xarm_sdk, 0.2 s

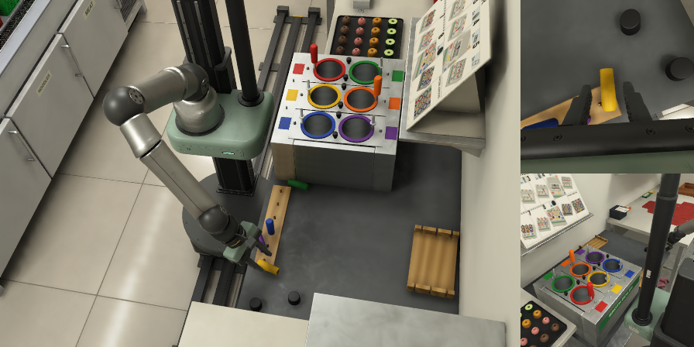R 495 303 75, 1 50 -87, 93 -32 -17, 40. Base. Camera 1207 606 1501, -56 -21 -80, -21 97 -11
arm.set_servo_cartesian([495.4, 303.2, 74.6, -169.0, -28.0, 66.0])
arm.set_gripper_position(307)
base.move(0.0, 0.0, 0.0)

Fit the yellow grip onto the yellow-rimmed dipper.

arm.set_servo_cartesian([494.6, 303.9, 69.6, -168.9, -27.8, 65.9])
